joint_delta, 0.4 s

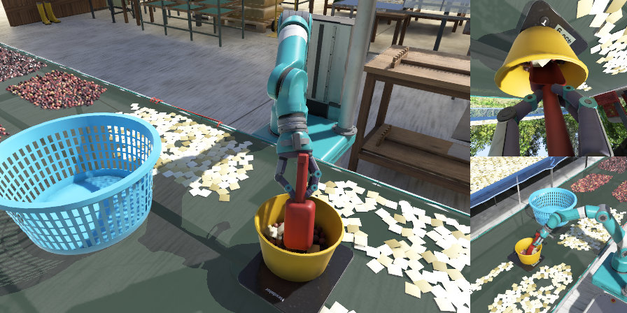R joints -28 29 80 9 41 -124, 541 302 153, 43 45 -78, -64 76 8, 12, tips 0 -14 121, 10 10 122, -10 14 122. Torso joints 507. Camera 1053 545 608, -65 -52 -55, -62 79 -2

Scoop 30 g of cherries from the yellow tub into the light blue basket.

R500501497496506500488t500519491i500489495m500479490
